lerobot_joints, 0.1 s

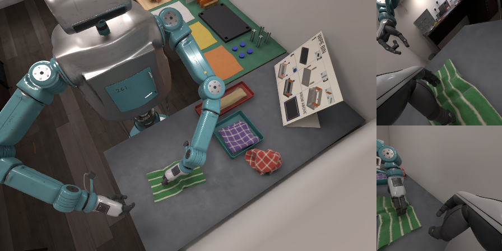R joints 73 66 -90 100 99 -26 5, 498 -237 922, -9 42 -90, 92 38 9, 17, tips 15 24 124, 15 69 125, 7 43 74. L joints 68 11 -90 60 100 -47 -58, 482 -27 799, 0 -1 -100, 6 100 -1, 79, tips 15 -1 124, 21 -94 125, 4 -95 125. Torso joints 335. Base. Camera 719 -42 1781, -40 19 -90, 52 86 -5
{"right_j1.pos": 73.3, "right_j2.pos": 65.7, "right_j3.pos": -89.6, "right_j4.pos": 99.9, "right_j5.pos": 99.3, "right_j6.pos": -26.1, "right_j7.pos": 5.3, "right_grip.pos": 18, "right_thumb_x.pos": 15.0, "right_thumb_y.pos": 24.3, "right_thumb_z.pos": 124.2, "right_index_x.pos": 15.4, "right_index_y.pos": 69.5, "right_index_z.pos": 125.3, "right_middle_x.pos": 6.6, "right_middle_y.pos": 43.1, "right_middle_z.pos": 74.0, "left_j1.pos": 67.5, "left_j2.pos": 10.9, "left_j3.pos": -89.7, "left_j4.pos": 59.8, "left_j5.pos": 100.5, "left_j6.pos": -47.0, "left_j7.pos": -58.4, "left_grip.pos": 82, "left_thumb_x.pos": 15.2, "left_thumb_y.pos": -0.8, "left_thumb_z.pos": 124.2, "left_index_x.pos": 21.0, "left_index_y.pos": -94.1, "left_index_z.pos": 125.5, "left_middle_x.pos": 4.3, "left_middle_y.pos": -95.1, "left_middle_z.pos": 125.1, "t1.pos": 334.5, "forward.pos": 0.0, "left.pos": 0.0, "turn_left.pos": 0.0}

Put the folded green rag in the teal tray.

{"right_j1.pos": 73.3, "right_j2.pos": 65.7, "right_j3.pos": -89.6, "right_j4.pos": 99.9, "right_j5.pos": 99.3, "right_j6.pos": -26.1, "right_j7.pos": 5.3, "right_grip.pos": 18, "right_thumb_x.pos": 15.7, "right_thumb_y.pos": 23.7, "right_thumb_z.pos": 124.2, "right_index_x.pos": 15.3, "right_index_y.pos": 69.6, "right_index_z.pos": 125.3, "right_middle_x.pos": 6.6, "right_middle_y.pos": 43.1, "right_middle_z.pos": 74.0, "left_j1.pos": 67.6, "left_j2.pos": 11.3, "left_j3.pos": -89.1, "left_j4.pos": 59.7, "left_j5.pos": 101.4, "left_j6.pos": -48.6, "left_j7.pos": -60.8, "left_grip.pos": 73, "left_thumb_x.pos": 15.3, "left_thumb_y.pos": -6.4, "left_thumb_z.pos": 124.3, "left_index_x.pos": 21.0, "left_index_y.pos": -89.5, "left_index_z.pos": 125.5, "left_middle_x.pos": 4.3, "left_middle_y.pos": -90.1, "left_middle_z.pos": 125.1, "t1.pos": 334.5, "forward.pos": -0.1, "left.pos": 0.0, "turn_left.pos": 0.0}
